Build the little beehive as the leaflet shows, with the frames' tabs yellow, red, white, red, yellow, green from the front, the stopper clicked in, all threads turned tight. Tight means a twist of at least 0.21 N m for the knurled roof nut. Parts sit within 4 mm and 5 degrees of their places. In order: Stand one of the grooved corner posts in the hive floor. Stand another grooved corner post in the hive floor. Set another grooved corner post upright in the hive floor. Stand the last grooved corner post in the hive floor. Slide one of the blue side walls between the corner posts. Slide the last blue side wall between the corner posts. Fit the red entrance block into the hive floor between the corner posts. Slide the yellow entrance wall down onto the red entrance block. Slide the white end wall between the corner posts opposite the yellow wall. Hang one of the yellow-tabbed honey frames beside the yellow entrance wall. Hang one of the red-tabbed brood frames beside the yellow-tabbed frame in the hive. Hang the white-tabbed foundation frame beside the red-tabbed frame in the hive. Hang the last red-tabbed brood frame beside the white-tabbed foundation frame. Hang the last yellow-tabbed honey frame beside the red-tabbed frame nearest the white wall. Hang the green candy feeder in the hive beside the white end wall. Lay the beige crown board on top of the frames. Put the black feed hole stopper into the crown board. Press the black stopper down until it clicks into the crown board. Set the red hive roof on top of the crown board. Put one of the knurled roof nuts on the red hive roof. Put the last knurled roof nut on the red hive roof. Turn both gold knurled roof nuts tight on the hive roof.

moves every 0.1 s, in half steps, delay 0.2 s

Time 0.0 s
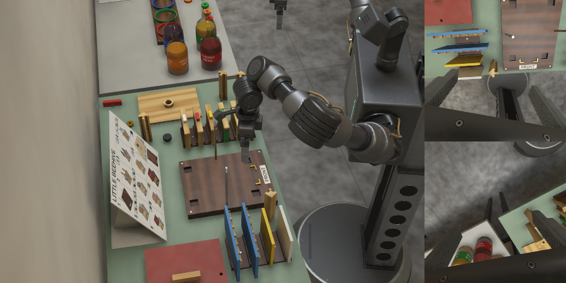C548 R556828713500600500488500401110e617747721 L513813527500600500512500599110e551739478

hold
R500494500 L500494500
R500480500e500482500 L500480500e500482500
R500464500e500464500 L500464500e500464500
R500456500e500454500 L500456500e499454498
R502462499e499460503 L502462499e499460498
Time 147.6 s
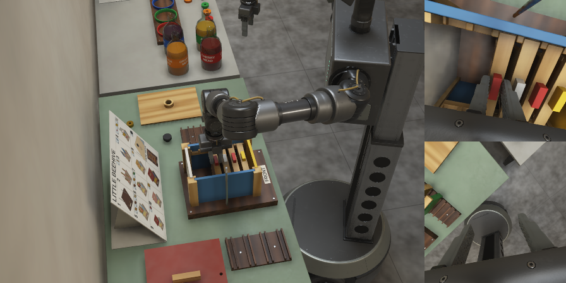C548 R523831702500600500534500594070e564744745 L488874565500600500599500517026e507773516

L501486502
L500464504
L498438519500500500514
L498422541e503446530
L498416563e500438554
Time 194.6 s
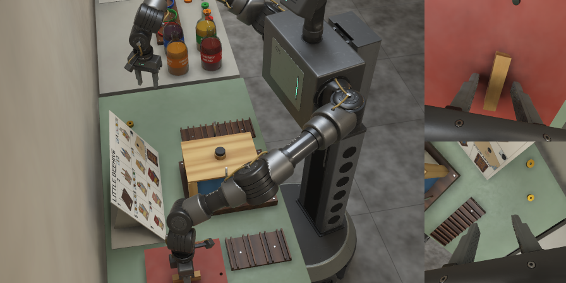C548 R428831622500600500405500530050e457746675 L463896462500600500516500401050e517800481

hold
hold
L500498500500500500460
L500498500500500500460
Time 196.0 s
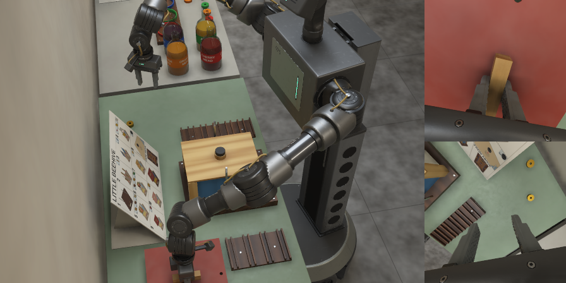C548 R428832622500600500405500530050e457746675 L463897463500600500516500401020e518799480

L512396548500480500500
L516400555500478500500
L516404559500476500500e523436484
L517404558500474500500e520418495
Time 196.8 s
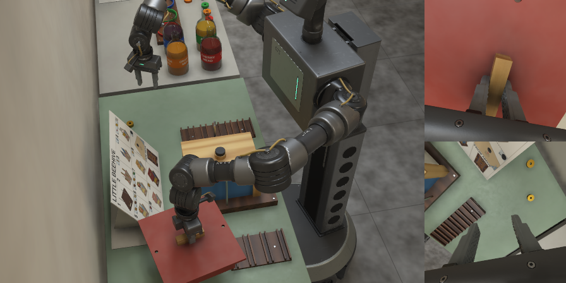C548 R428832622500600500405500530050e457746675 L469860482500600500545500411020e527770474

L518406560500474500500e513418527
L518406565500472500500e515418531
L522422572500470500500e511430532
L524440582500466500500e507442532
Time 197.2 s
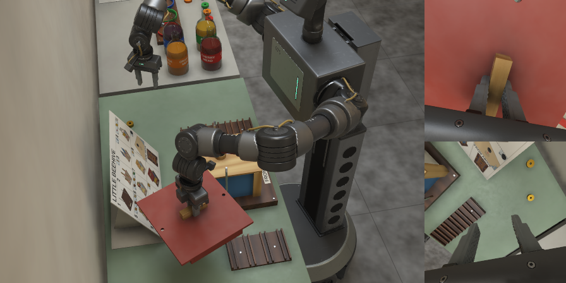C548 R428832622500600500405500530050e457747675 L472841494500600499560500420020e530753478

L524466586500464500500e500464527
L525484588502462499500e491484522
L525496588502464499500e484496521
L526498590502464499500e483486528
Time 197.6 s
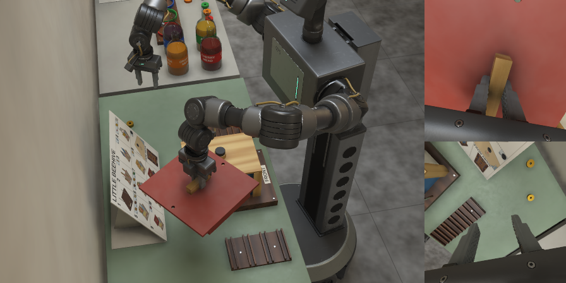C548 R428831622500600500405500530050e457747675 L476831508499600499576500435020e531746483

L527498591500462500500e481478538
L526496590500462500500e479482539
L526496590500464500500e476490541
L525496588502464499500e474494542
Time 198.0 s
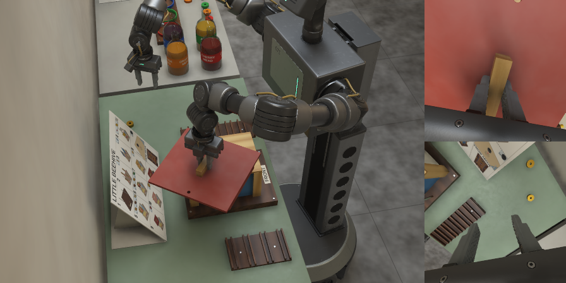C548 R428831622500600500405500530050e457746675 L482831528500600499592500462020e526743490

L524498586502464499500e473496544
L524498586502464499500e472496547
L526500590500462500500e470498553
L526506585500464500500e468502553
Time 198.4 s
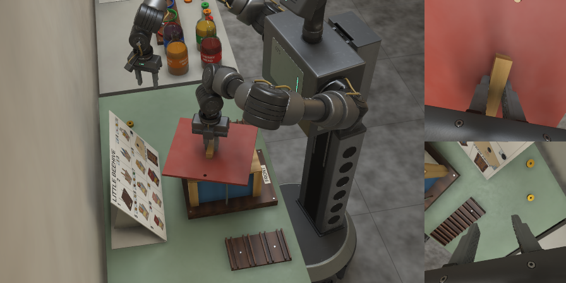C548 R428832622500600500405500530050e457747675 L487831546500600500599500488020e520742500

L524532575500468500500e461520548
L517556558502476499500e458536541
L510562533502486499500
L505548511
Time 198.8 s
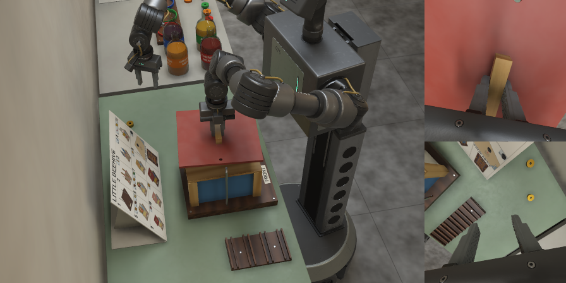C548 R428831622500600500405500530050e457746675 L491834561500600499599500511020e515743508

L503526501
hold
hold
hold
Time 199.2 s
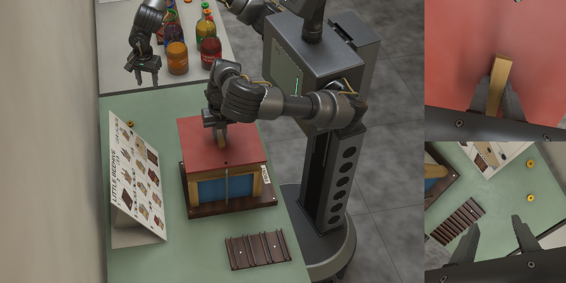C548 R428832622500600500405500530050e457746675 L492845565500600500599500517020e509751511

L500508500498498501500
L499520498
L500522500
L500518500
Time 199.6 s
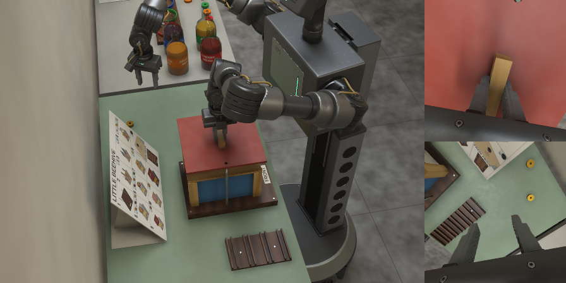C548 R428832622500600500405500530050e457747675 L493846565500600499598500517020e508752512

L503518501
L502518499
L502516499
L500516500
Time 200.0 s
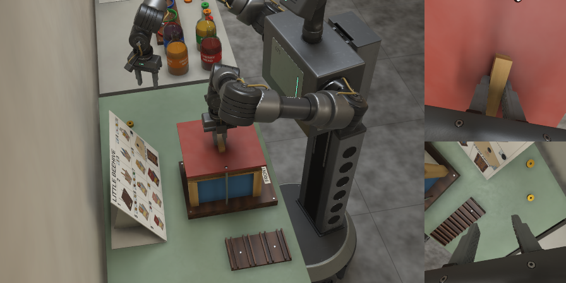C548 R428832622500600500405500530050e457746675 L492850565500600499598500517020e507755512

L501518502
L501516502
L500508500
hold
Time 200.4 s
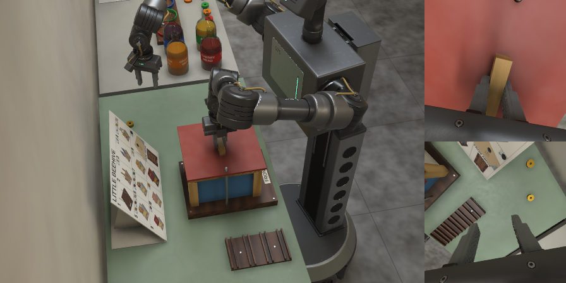C548 R428832622500600500405500530050e457746675 L492855565500600499598500518020e505759512

L502498499
hold
L503500501499500498521
hold
hold
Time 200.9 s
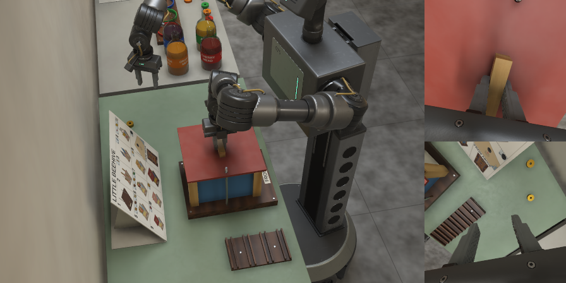C548 R428832622500600500405500530050e457746675 L492856565500600500598500518020e505759512

hold
R500500500
L499500498
R498504501 L499496498
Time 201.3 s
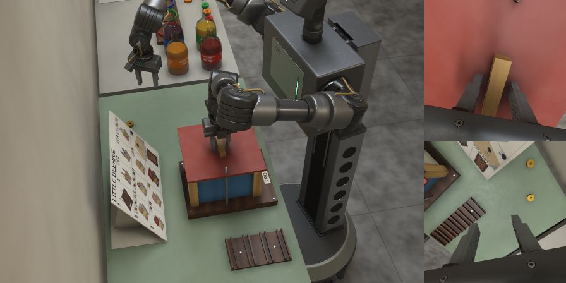C548 R428832622500600500405500530050e457747675 L493856565501600499598500518041e505759512

R491520509 L500476496
R482542518 L504454489
R471566527500502500500 L509442464500496500500e536450465
R463584534 L515442435500492500500
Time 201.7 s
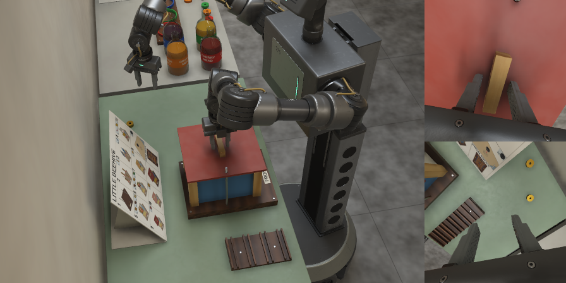C548 R427834623500600500405500530050e456748676 L492853565501600499598500518041e505758512

R459592535500502500500 L520456408500488500500
R458596536500502500500e477574516 L524474395500486500500
R459594538500502500500e478576515 L526484389500486500500
R457596539e480580514 L525484392500488500500
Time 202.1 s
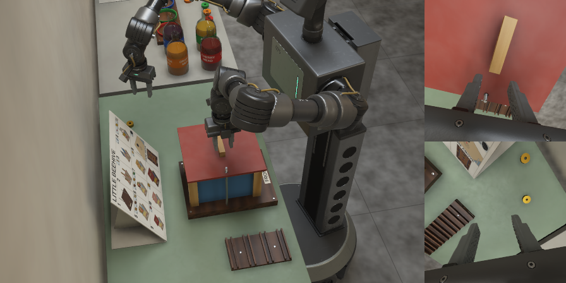C548 R419851630500600500405500531050e452758678 L496842551500600499597500524041e515749500

R458594541e483580511 L525484392500488500500
R459596540501502502500e487576504 L525484392500486500500
R459596538e489572496 L527484391500486500500
R456594537499504503500e492576493 L526484389499486498500e588492443
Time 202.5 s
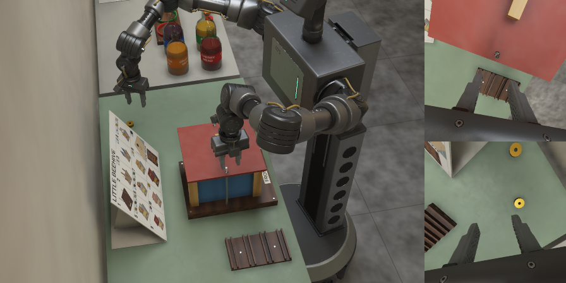C548 R410874639501600500405501532050e447778680 L502839525500600500594500534041e535749477

R458592536e494576487 L525484392499488498500e587484455
R461588535498502501500 L523484393498488501500e584492459
R469570528 L524484395498486501500
R478548519 L525484392498486501500
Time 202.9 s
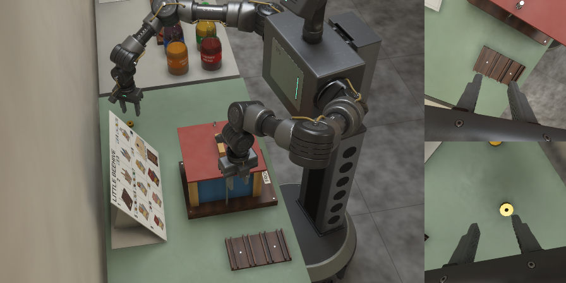C548 R401893647500600500406501534050e446793677 L507836503500600500591500542041e553748466

R488524508501500502500 L525484392500486500500e570512470
L524486399500488500500e562496485
L519488421497490499500e544490494
L513490445497494499500e529496495
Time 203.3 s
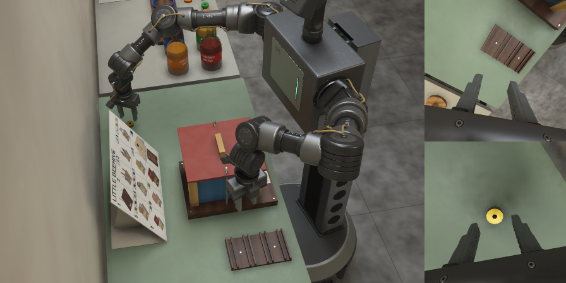C548 R398900649500600500406500534050e445798675 L512833481500600501586500551041e568750460

L506494471
hold
hold
hold
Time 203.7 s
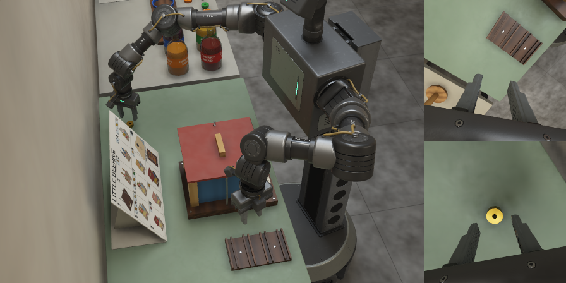C548 R398900650500600500406500534050e445798675 L514831473500600500585500553041e572749459

L501498502500498500500
hold
hold
hold
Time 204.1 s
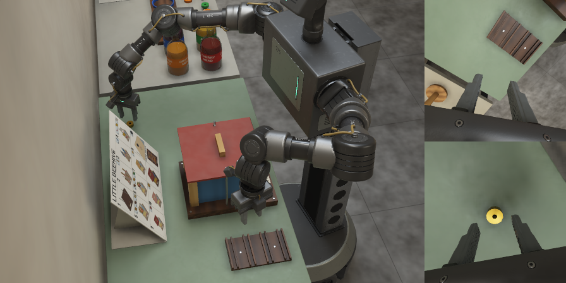C548 R398900650500600500406500534050e445798675 L514831473500600500584500554041e572749459

hold
R501516497500508500500
R501532497500514500500
R501544497499512498500
R499540498500506500500
R499528498500502500500
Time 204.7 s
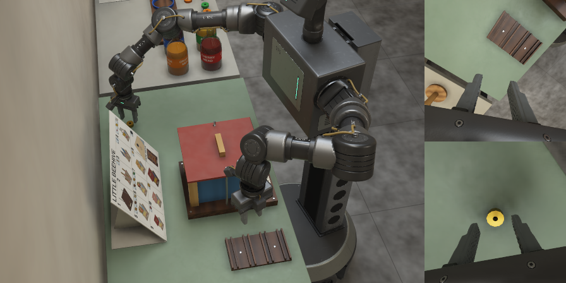C548 R398903649500600500408500539050e445801674 L514831473500600500584500554041e572749459

R500514500 L500500500
R500504500
hold
R500500500500500500460
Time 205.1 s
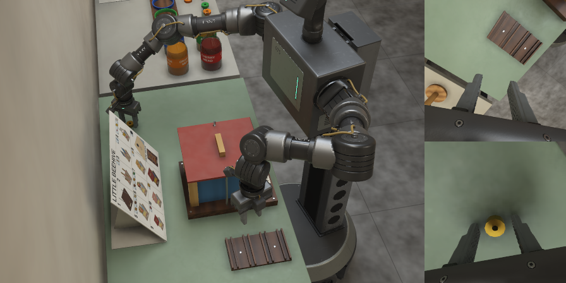C548 R398909649501600500409501541050e446806671 L514831473500600500584500554041e572749459

R500500500500500500460
R500500500500500500460
R500500500500500500462
hold
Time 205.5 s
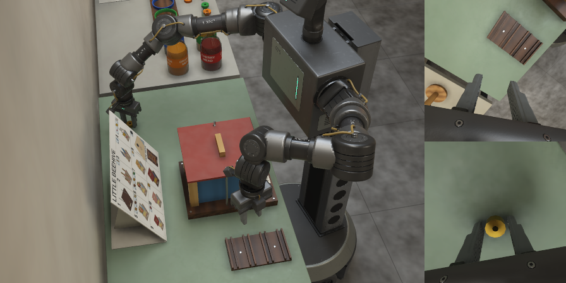C548 R398909649501600500409500541029e446806671 L514831473500600500584500554041e572749459

hold
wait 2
R507478496
R517454489500498500500
R540438474500496500500
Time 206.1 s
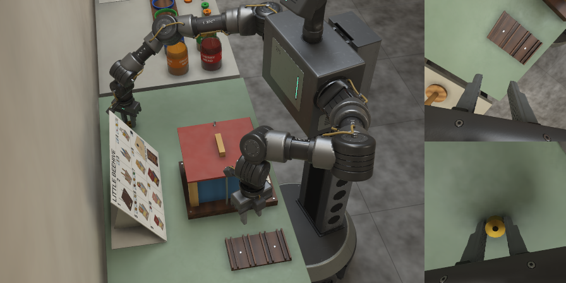C548 R398908649501600500409500541028e446805672 L514831473500600500584500554041e572749459

R567438460500494500500
R581438451500492500500
R583438451499490498500
R584440448499490498500
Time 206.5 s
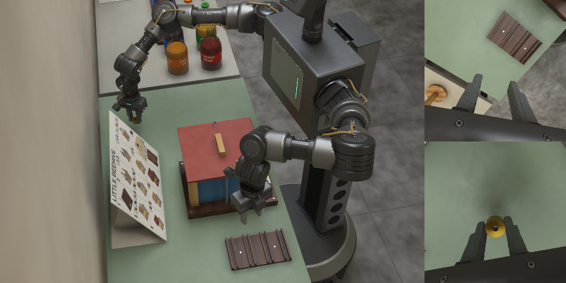C548 R410896642499600500407499538028e446794680 L514831473500600500584500554041e572749459

R582440449499492498500
R583438446502492499500
R582438449502492499500
R584440448501490497500e498460474
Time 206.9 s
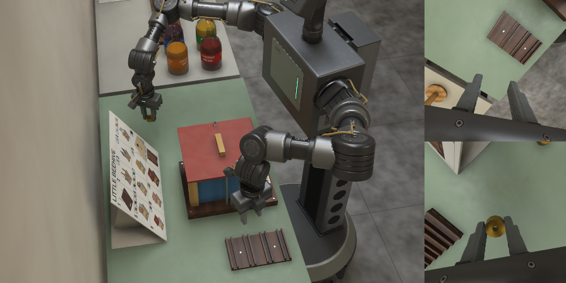C548 R425885633499600500405500532028e447788682 L514831473500600500584500554041e572749459

R584440448499490498500e499458471
R584440448499492498500e500454464
R583440446499492498500e504438449
R583440446501492497500e507434441
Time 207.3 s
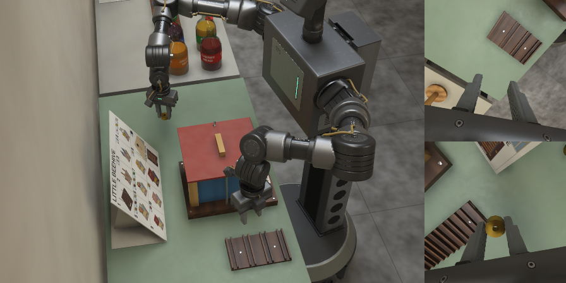C548 R443871621499600500403499525028e447778677 L514831473500600500584500554041e572749459

R584440448502490499500e509442440
R585438447502490499500e509452440
R582440449499492498500e514450438
R582440449499492498500
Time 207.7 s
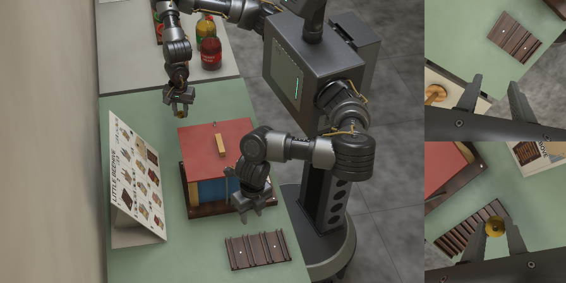C548 R461858610499600500402499519028e448766665 L514831473500600500584500554041e572749459

R584442448499492498500
R585452447502490499500
R584468448502490499500
R567490459500492500500
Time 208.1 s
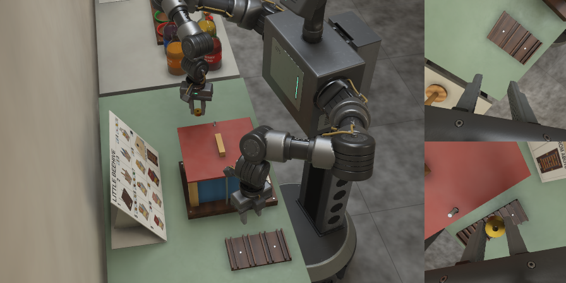C548 R478847600500600500401500513028e452755650 L514831473500600500584500554041e572749459

R544504472499496498500
R522508487499498498500
hold
hold
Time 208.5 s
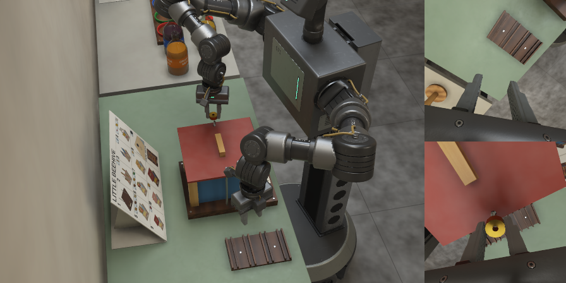C548 R488846593500600501400500509028e455754640 L514831473500600500584500554041e572749459

hold
R500510500
R499520498
R499524498
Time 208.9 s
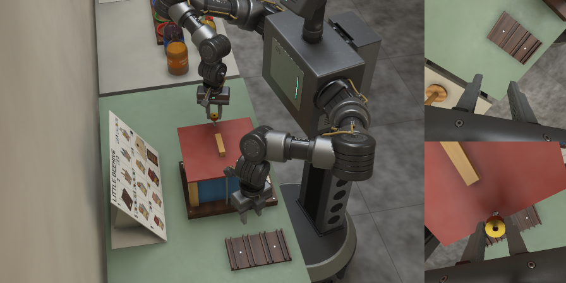C548 R488847593500600500400500509028e455755639 L514831473500600500584500554041e572749459

R500520500
R501518502
R501518502
R500518500
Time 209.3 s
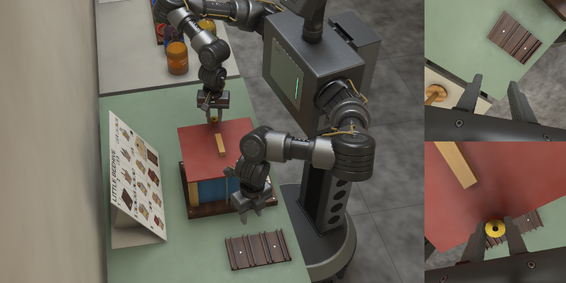C548 R488851593500600500400500509028e454758638 L514831473500600500584500554041e572749459

R500516500
R500510500
hold
hold
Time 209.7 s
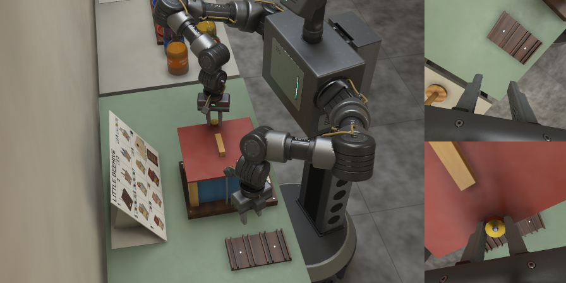C548 R488854593500600500400500509028e453761637 L514831473500600500584500554041e572749459

R501506502500500500514
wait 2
R498502501
R498484501e508482503
R498462501e511462513
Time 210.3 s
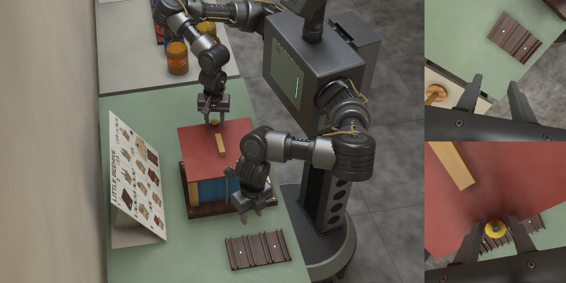C548 R488855593500600500400500509042e453761637 L514831473500600500584500554041e572749459

R482450513499504503508
R450456534495512504500
R421474552494520505500
R405492560492524506500
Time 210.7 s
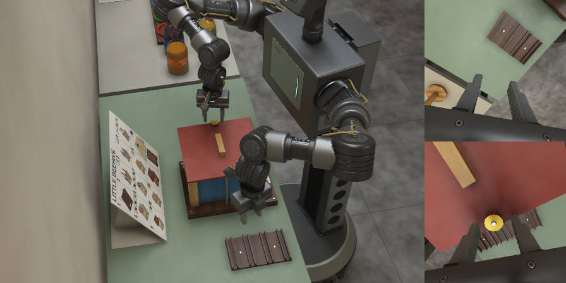C548 R487849594499600500400499510050e455755640 L514831473500600500584500554041e572749459

R399508558493524508500
R403524552493522508500
R406538544493522508500e489540577
R408554539492522506500e490550565
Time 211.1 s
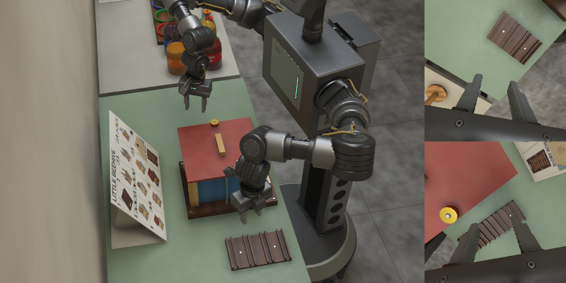C548 R466847606494600495404496527050e450758665 L514831474500600500584500554041e572749459

R409562533492520506500
R409566531492520506500
R409566527492520506500
R407566523492520506500
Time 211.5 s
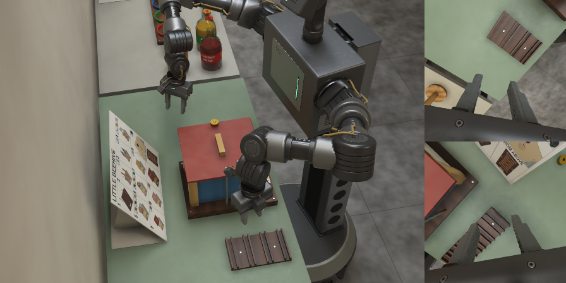C548 R449856613490599491408494540050e449766675 L514831473500600500584500554041e572749459

R409564518489520505500
R407566514489520505500
R405566511489520505500e495550504
R403566507489520505500e495546494
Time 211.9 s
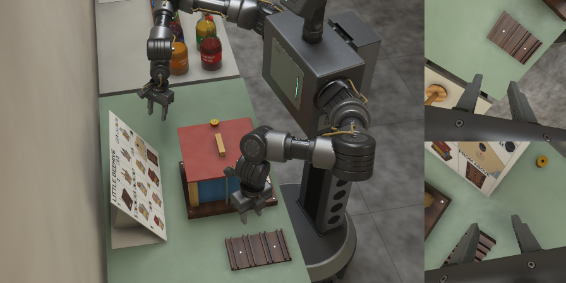C548 R428871619484598486416494555050e447781684 L514831473500600500584500554041e572749459

R403564503489520505500
R404564500489520505500
R404564496489518505500
R407562492489518505500
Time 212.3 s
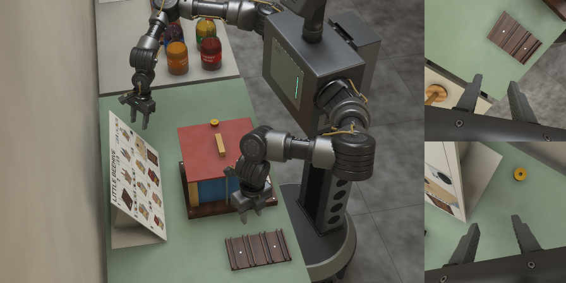C548 R411883621480597483424496565050e447788683 L514831473500600500584500554041e572749459

R420554490491516504500
R439540490491512504500
R462526490493508504500
R483510493
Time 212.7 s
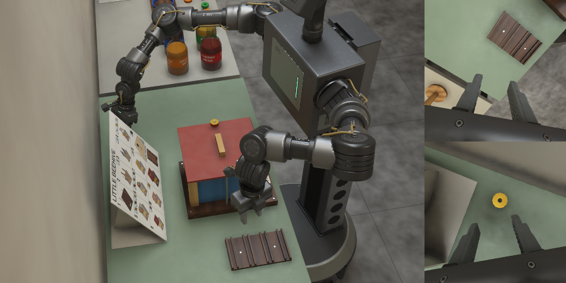C548 R392896621476595480433499574050e446800675 L514831473500600500584500554041e572749459

hold
hold
R501498497500500500500
R497510495500498500500
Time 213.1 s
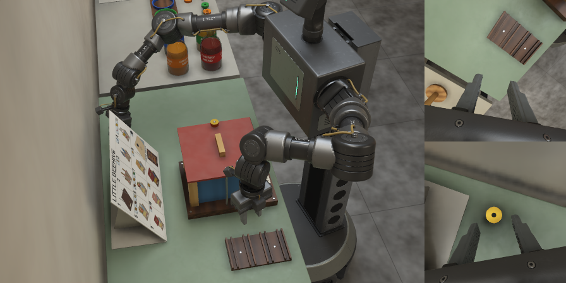C548 R387899620474594478436500577050e446804672 L514831473500600500584500554041e572749459

R492528488500492500500
R489542487500490500500
R489540487
R491530491
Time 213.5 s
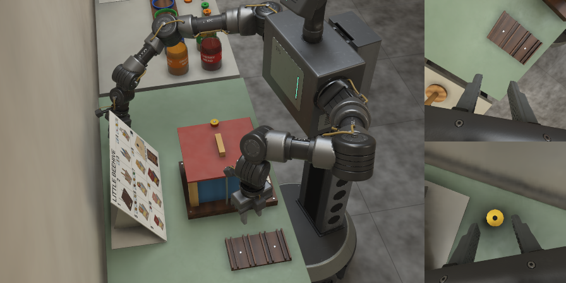C548 R386903618475594477433500574050e446805669 L514831473500600500584500554041e572749459

R496518495500500500500
R499508498
R500502500
hold
